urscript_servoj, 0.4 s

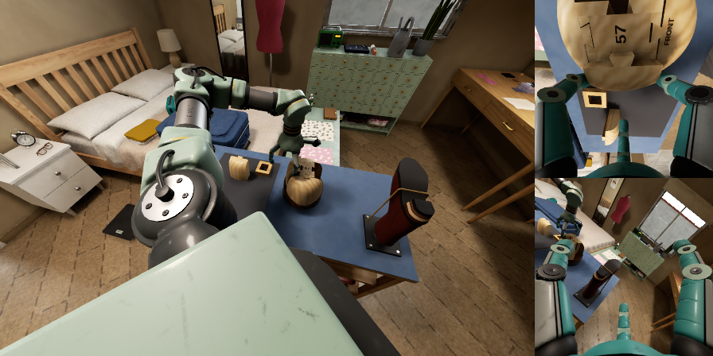R joints 37 58 -12 125 -85 52 -127, 462 -169 489, 43 90 -7, 90 -43 6, 142, tips 0 -82 147, 71 41 147, -71 41 147. L joints 100 76 -113 106 -118 91 -102, 410 456 187, 0 0 -100, -25 -97 0, 102, tips 0 56 147, 47 -31 147, -56 -33 147. Torso joints 435. Base. Head 58 49. Camera 67 67 688, 35 55 -76, 85 -53 0
servoj([0.6439, 1.0150, -0.2025, 2.1877, -1.4813, 0.9099, -2.2170]) # right
rq_move(0) # right
set_thumb([0.000, -0.082, 0.147]) # right
set_index([0.071, 0.041, 0.147]) # right
set_middle([-0.071, 0.041, 0.147]) # right
servoj([1.7509, 1.3263, -1.9735, 1.8528, -2.0635, 1.5911, -1.7742]) # left
rq_move(73) # left
set_thumb([0.000, 0.056, 0.147]) # left
set_index([0.047, -0.031, 0.147]) # left
set_middle([-0.056, -0.033, 0.147]) # left
set_torso([0.435])
set_base([0.000, 0.000, 0.0000])
set_head([1.0079, 0.8541])

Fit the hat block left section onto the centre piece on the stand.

servoj([1.7297, 1.3256, -1.9739, 1.8486, -2.0615, 1.5618, -1.7649]) # left
rq_move(99) # left
set_thumb([0.000, 0.047, 0.146]) # left
set_index([0.038, -0.020, 0.147]) # left
set_base([0.000, 0.000, -0.0002])
